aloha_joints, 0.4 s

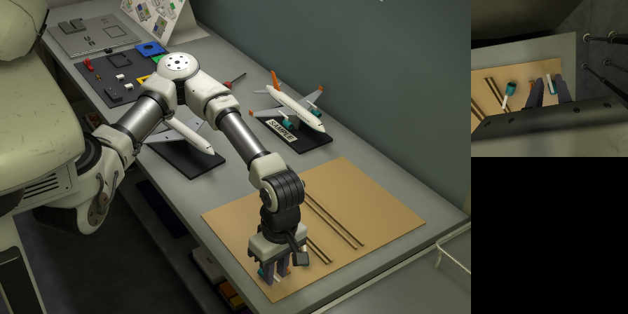R joints -37 101 94 130 84 80 -7, 564 -172 42, -1 0 -100, -100 -9 1, 24. Torso joints 641. Base. Camera 110 -750 907, 42 67 -61, 85 -52 0
[-0.638, 1.760, 1.648, 2.267, 1.468, 1.396, -0.130, 0.22, 0.641, 0.000, 0.000, 0.000]

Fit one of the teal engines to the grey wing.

[-0.638, 1.760, 1.648, 2.267, 1.467, 1.396, -0.130, 0.00, 0.641, 0.000, 0.000, 0.000]
